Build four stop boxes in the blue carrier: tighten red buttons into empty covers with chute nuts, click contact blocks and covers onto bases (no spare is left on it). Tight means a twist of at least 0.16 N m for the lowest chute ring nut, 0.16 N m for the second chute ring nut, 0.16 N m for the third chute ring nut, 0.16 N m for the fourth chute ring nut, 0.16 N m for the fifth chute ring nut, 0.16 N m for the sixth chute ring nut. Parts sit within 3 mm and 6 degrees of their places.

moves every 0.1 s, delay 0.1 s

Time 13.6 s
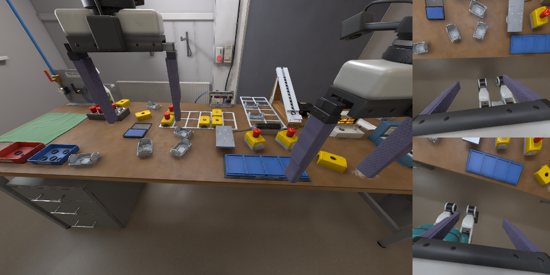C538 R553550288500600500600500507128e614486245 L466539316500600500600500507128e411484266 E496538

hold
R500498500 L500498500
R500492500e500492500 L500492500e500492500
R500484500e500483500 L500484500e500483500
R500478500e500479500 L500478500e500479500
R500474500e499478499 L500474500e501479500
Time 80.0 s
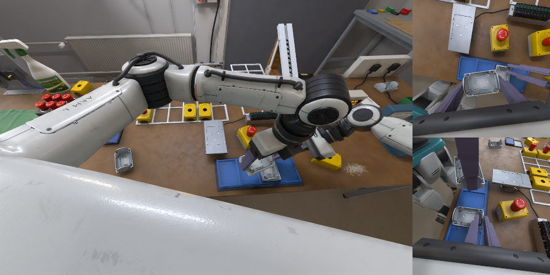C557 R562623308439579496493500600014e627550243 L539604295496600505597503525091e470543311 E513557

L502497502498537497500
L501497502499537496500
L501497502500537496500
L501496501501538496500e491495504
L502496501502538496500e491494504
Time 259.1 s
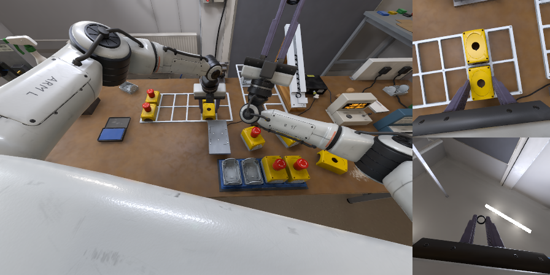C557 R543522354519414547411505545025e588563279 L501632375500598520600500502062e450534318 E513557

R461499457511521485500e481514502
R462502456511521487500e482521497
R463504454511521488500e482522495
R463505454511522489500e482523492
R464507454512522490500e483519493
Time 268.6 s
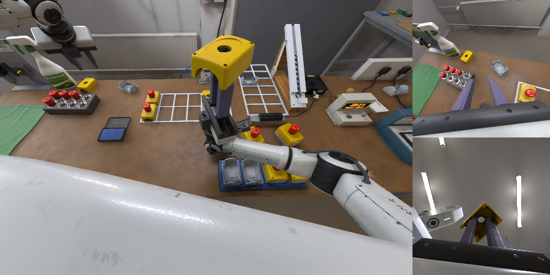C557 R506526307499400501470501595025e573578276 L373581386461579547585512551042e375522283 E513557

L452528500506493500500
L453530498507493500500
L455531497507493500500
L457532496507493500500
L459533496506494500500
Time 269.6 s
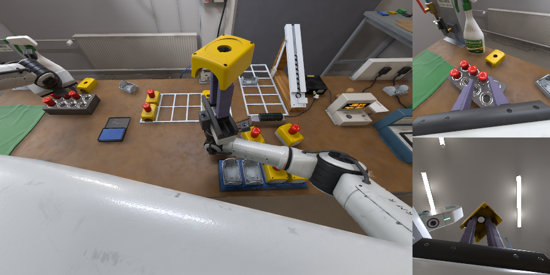C557 R506526307500400501470501595025e573578276 L330612386451570552573500569042e375534284 E513557

hold
hold
L500500500
hold
L499502503
L497505509
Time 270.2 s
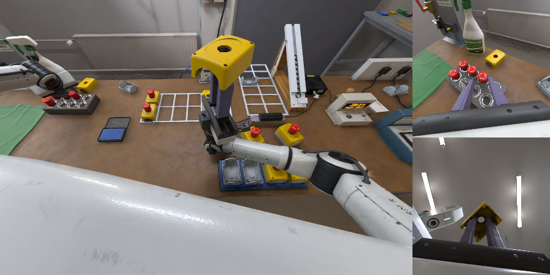C557 R506526307500400501470501595025e573578276 L330612387451570552573500569042e375534285 E513557

L494510513
L491513513
L491513511
L493510508
L496506505
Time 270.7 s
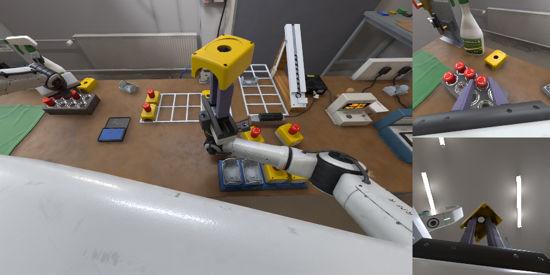C557 R506526307500400501470501595025e573578276 L326618393451570552573500569042e383541294 E513557

L498502502501500501500
hold
L499500500500500500500
L500500500500500500483
L501500500500500500500
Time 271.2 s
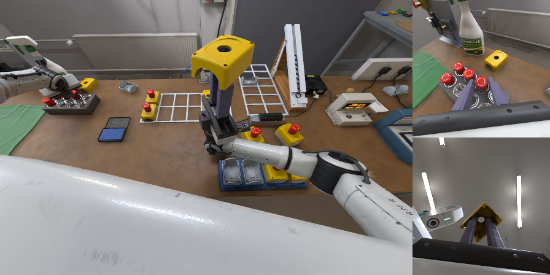C557 R506526307500400501470501595025e573578276 L325620394451570552573500569042e384542295 E513557

hold
hold
hold
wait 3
L499491500
L499481500
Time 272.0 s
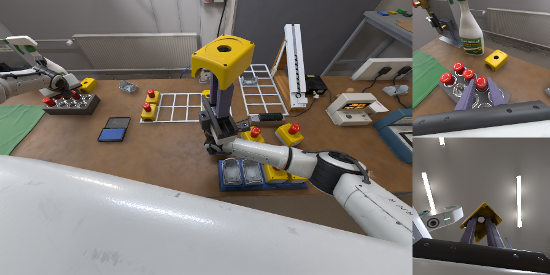C557 R506526307500400501470501595025e573578276 L326619394451570552573500569035e383541294 E513557

L501477499
L504478500500501500500
L512480499499503500500
L522481497498505499500
L536480494497507498500
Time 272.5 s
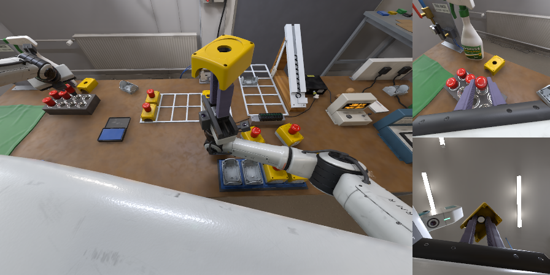C557 R506526307500400501470501595025e573578276 L329607393452570553575501566035e377533288 E513557

L548478492497510498500e485486479
L552477491497511499500e487487479
L553478489496511499500
L552478488496511498500
L551477488497511498500
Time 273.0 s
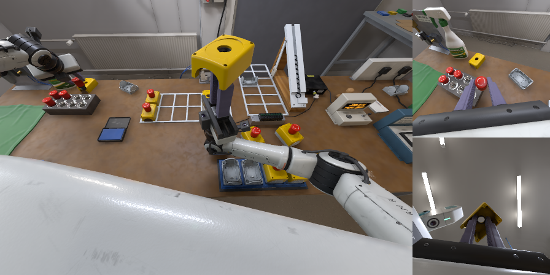C557 R506526307500400501470501595025e573578276 L356595389464574557586502551035e370528277 E513557

L551477486497512498500
L551476485497512498500
L551475484497511499500
L550475483498512499500
L549475482498512498500
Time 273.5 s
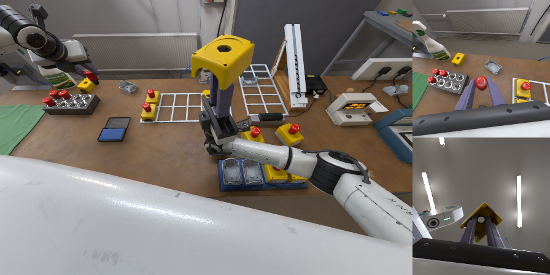C557 R506526307500400501470501595025e573578276 L384581381479577560595502531035e368528271 E513557

L548475480498512498500
L549474479498512499500
L548474479498512499500e502491502
L547473478499512498500
L546472477499512498500
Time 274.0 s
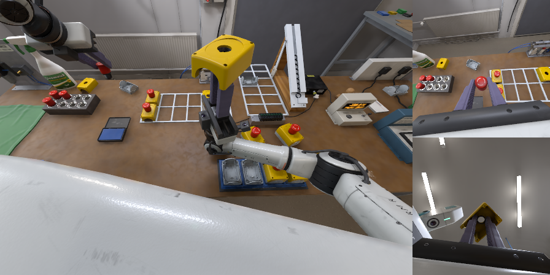C557 R506526307500400501470501595025e573578276 L410566369494579561600501509035e368525271 E513557

L546473475499512499500
L545472475499512499500
L544471474500512499500
L543470473500512499500e505484506
L542469472500512498500e507481506
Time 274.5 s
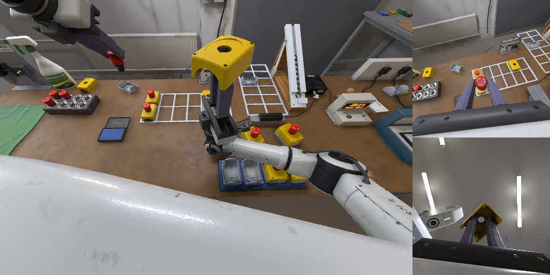C557 R506526307500400501470501595025e573578276 L435550355509578561599499486035e370519274 E513557

L541468472501512498500
L540468471501512499500
L539468470501513499500
L538467470502513498500
L537466470502512498500e511476503
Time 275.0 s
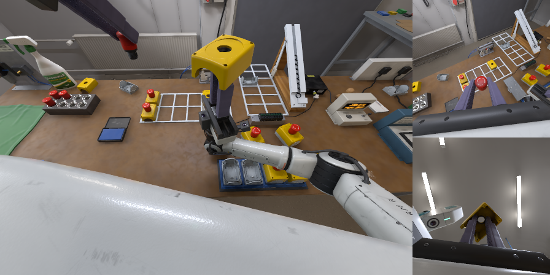C557 R506526307500400501470501595025e573578276 L457532339524576560593498464035e375508278 E513557

L536465469503512498500
L535464468503512498500
L533465467503512498500
L533466468503512499500
L537473470503510499500
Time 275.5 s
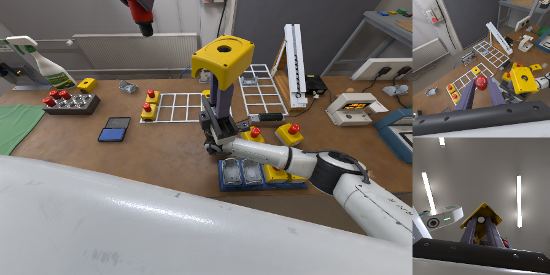C557 R506526307500400501470501595025e573578276 L476512321540572557583499444035e383495280 E513557

L543484473503508498500e523474503
L545497480502505498500e526475504
L544507486e529477507
L539511491e529481507
L531511493500501500500e524486506
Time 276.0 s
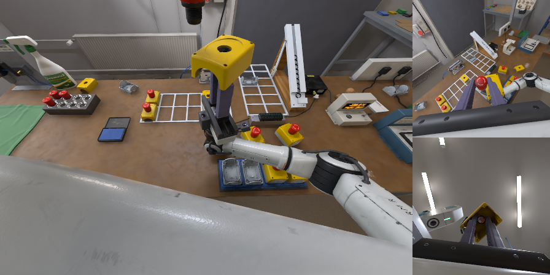C557 R506526307500400501470501595025e573578276 L500508310546570555577500436035e399481283 E513557

L516506496e513493504
L504502499e503498501
hold
hold
hold
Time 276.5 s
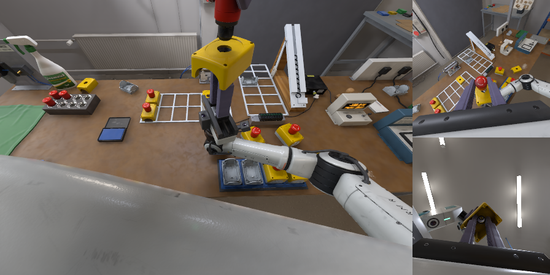C557 R506526307500400501470501595025e573578276 L506511308546570555577500436035e402479284 E513557

L500506500499500500500
L500511499
L500511499499500500500
L500509500
L500508500
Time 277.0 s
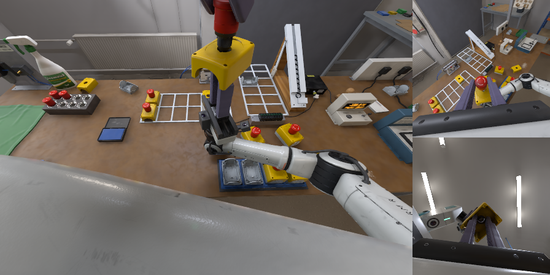C557 R506526307500400501470501595025e573578276 L506515308546570554577499436035e402480285 E513557

L500508500
L500505500
hold
hold
L500500500500500500510
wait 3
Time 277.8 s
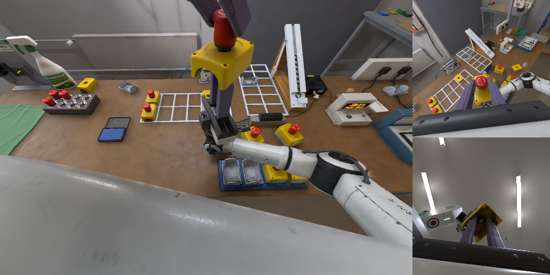C557 R506526307500400501470501595025e573578276 L506518308546570554577499436035e402481285 E513557

hold
hold
L500502500496500503500
L500505501488500510500
L500508500482500516500
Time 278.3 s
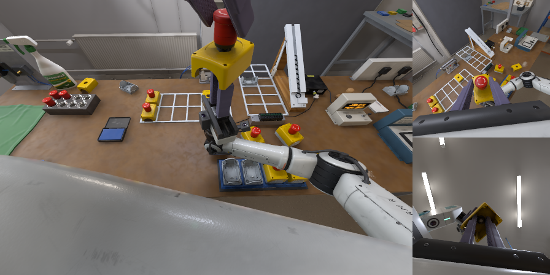C557 R506526307500400501470501595025e573578277 L506518308543575550577499436045e405480287 E513557

L500509499479501518500
L500508499479501518500e538494513
L499507499479500518500e541496512
L499506499480500517500e542499512
L499505499482500516500
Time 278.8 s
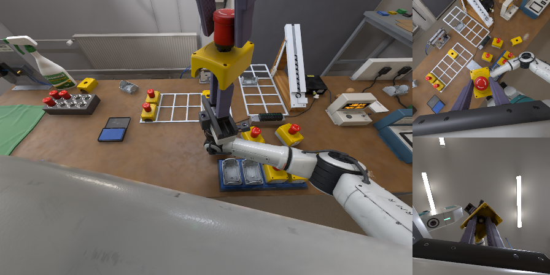C557 R506526307500400501470501595025e573578276 L505522308514598514576498436045e427478295 E513557

L499503499487500511480
hold
L500500500500500501500
hold
hold
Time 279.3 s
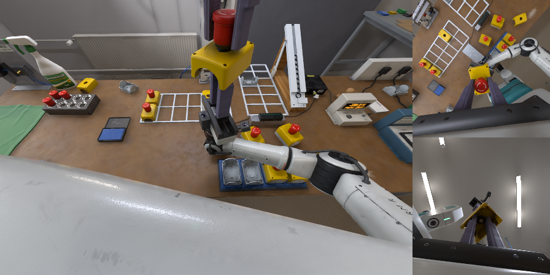C557 R506526307500400501470501595025e573578276 L505523308500600499576499435035e435479297 E513557

hold
hold
hold
hold
R500500499500477500500 L500500501500515500500
R499500499500454501500 L500500501500531499500
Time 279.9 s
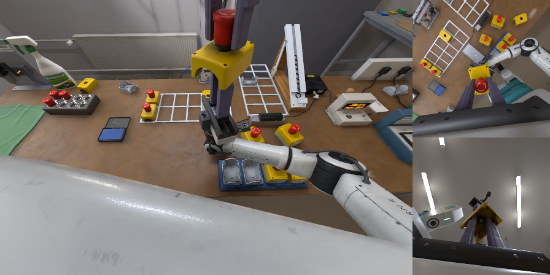C557 R506526307500400502457502590025e573577277 L505523308500600498570499429035e435479298 E513557

R500500500500447501500e500496503 L500500501500536499500e501508507
R500499499501447501500e500502499 L500500501501536499500
R500499498501447501500 L500500500501536499500e500503503
R500500499500447501500e500500500 L500501501501536500500e500500501
R500500499500447501500e500502498 L499500501501536499500e499498498
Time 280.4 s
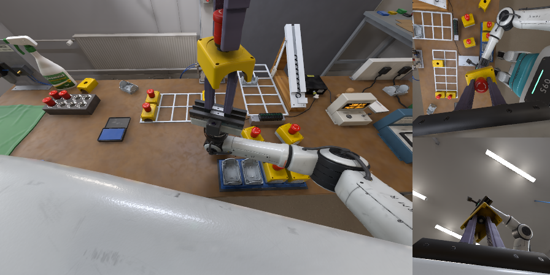C557 R506526308500400502401501510025e573576278 L505523308501600498508498400035e435482300 E513557

R500499499501447501500e500502499 L500500501501536499500e499499498
R500499499501446501500 L499500501501536500500e501501501
R500500499500446501500e500499500 L500500501501536500500e501499500
R501500499500447501500 L500500501501536500500e500500500
R500500499500447501500e500501499 L499500500501536500500e500500500
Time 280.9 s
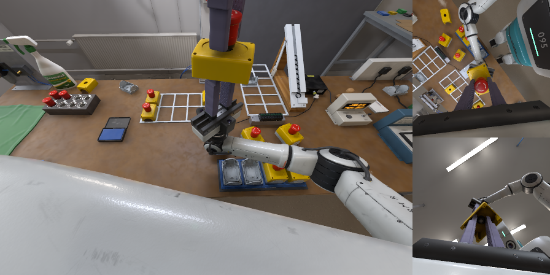C557 R505526308500400502440499420025e573575278 L505523308501600498442499419035e435482300 E513557

R500499499500447501500e500505497 L499500501500536500500e500499499
R501499499500447501500e500502499 L499500501500536500500
R501500499500446501500e500499500 L500500501501536500500e500499499
R501500499501446501500e500498502 L500500501501536500500e499498498
R501500499501447501500e500499501 L499500500501536499500e499498498
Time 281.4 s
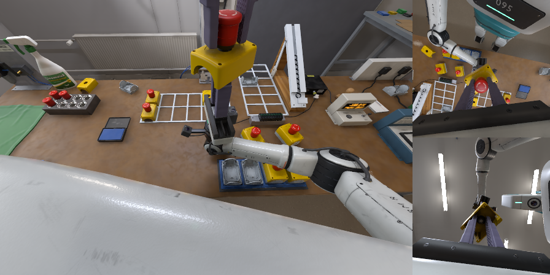C557 R505526307499400502537498407025e573576278 L505524308501600498403500475035e435482300 E513557

R500500499500447501500e500499501 L499500500500536499500e500500500
R500499500500447501500e500502499 L499499500500536500500e500500500
R501500500500447501500 L500500501500536500500e501499500
R501500500500447501500e500500500 L500500500500536500500
R500500499500447501500 L500500500500535499500e499500500
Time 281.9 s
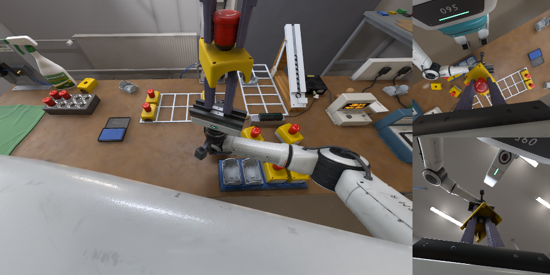C557 R505526307500400501599499484025e573576278 L505524308500600498410501543035e436483301 E513557

R500500500500447501500e500501499 L500500500500536499500
R500499499500446501500 L500499500501536499500e501504504
R500500500500446501500 L500500500501536499500
R500500500500451500500 L500500501500533499500
R500501500500470500500 L500500501500520500500e502504503
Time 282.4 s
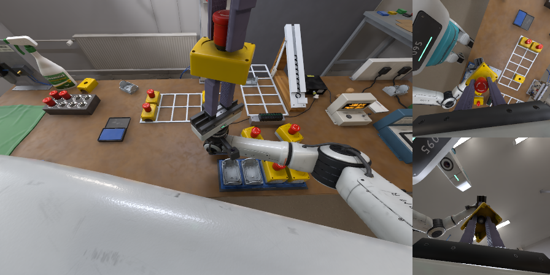C557 R506526307500400501567501574025e573573280 L505524308501600498457502590035e436486303 E513557

L500499500500507500500
R500500499500498500500
hold
hold
hold
hold
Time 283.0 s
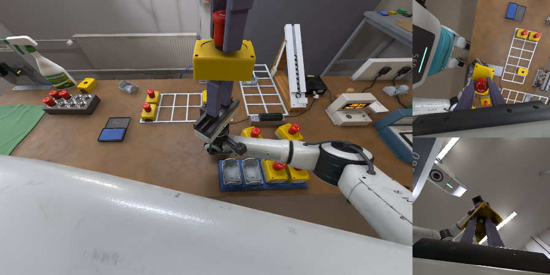C557 R506526307500400502559501580025e573572280 L505524308501600498463502593035e436486303 E513557

hold
hold
hold
R500500500500500500510
R500500500500500500506
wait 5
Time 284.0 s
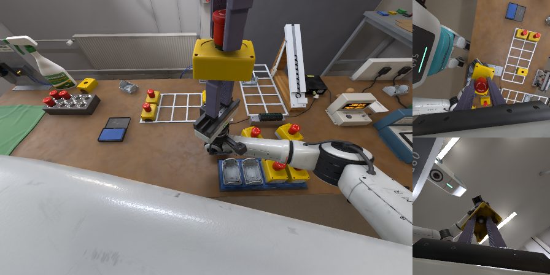C557 R506526307500400502559501580031e573572280 L505524308500600498463502593035e436486303 E513557

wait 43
R500500499501512500500 L500500500500488500500
R500500499501534499500 L500500500500467500500e497492493
R500500500500548499500 L500500501500452501500
R500499500500552500500 L500499500500448501500e497487489
R500500500500553500500 L500500500500448501500
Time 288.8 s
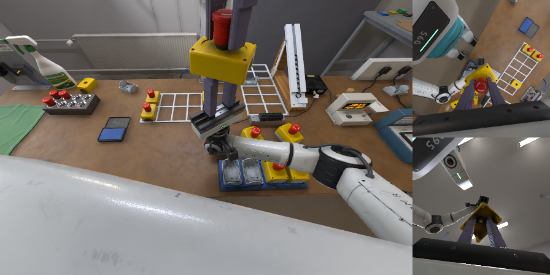C557 R506526307500400501592500538031e573577277 L505523308500600498420501560035e435481299 E513557

R500500500500553499500 L500500500500448501500e497486487
R500500500500552499500 L500500500500448501500
R500500500500552499500 L501499500500448501500e498487486
R500500500500553499500 L500500500500448501500
R500500500500553499500 L500500500500448500500e499487484
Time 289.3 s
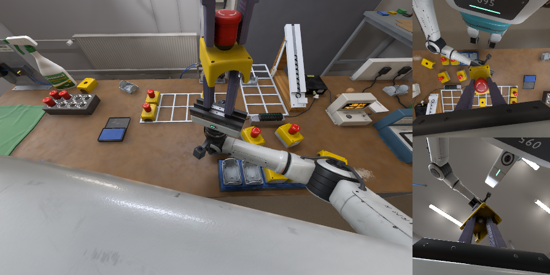C557 R505526307499400502581499441031e572584271 L505523308500600498407500464035e434474292 E513557

R500500500501552500500 L500500500500448501500
R500500499501552500500 L500499499500448501500e502487483
R500500500500552499500 L500499500500448501500e501491489
R500500500500552499500 L500500500500448501500e500497497
R500501500500553499500 L500500501500448501500e500499499
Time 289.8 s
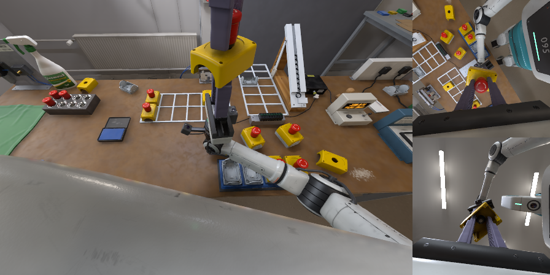C557 R506526307500400501493499400031e568592265 L505523308501600499480499402035e435469286 E513557

R500501500500553500500 L499500500500448501500e500500499
R500500500500552500500e493507492 L500499499500448501500e500501501
R500500500500552499500e499501499 L500499500499448500500e500501501
R500500500500552499500e501500500 L500500501499448500500e500500500
R500500500500552499500e500501499 L500500500500448501500e500500500
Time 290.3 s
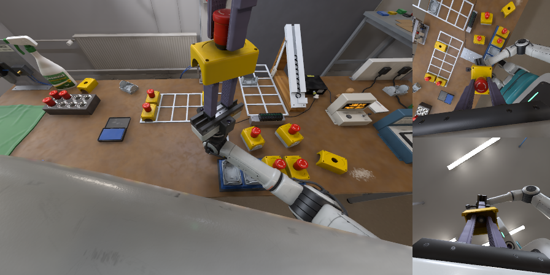C557 R506526307500400501411499454031e565595261 L505523308501600498572498431035e435469286 E513557

R500500500500553499500e500500500 L500500499500448501500
R500500500500553499500e501499501 L500500500500448501500e500498497
R500500500500552499500e500500500 L500500500500448501500e499502503
R500500500500552499500e499501499 L500500501500448500500e499502503
R500500500500553499500e499501499 L500500500499448500500e499501501
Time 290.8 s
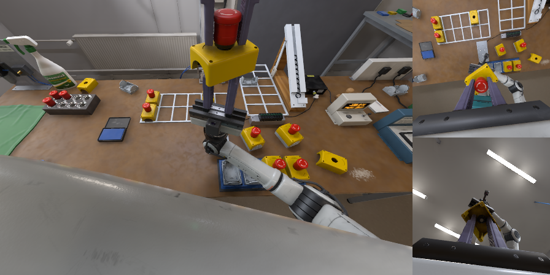C557 R506526307500400502414501551031e565595260 L505523308500600499597500524035e435469285 E513557

R500500499501553499500e500500500 L500500500499448501500e500499499
R500500500500552499500e500500500 L500500500500448501500e500500500
R500500500500552499500e499502498 L500499500500448501500
R500500500500540499500 L500500500500460500500
R500499500500519500500 L500499500501481500500
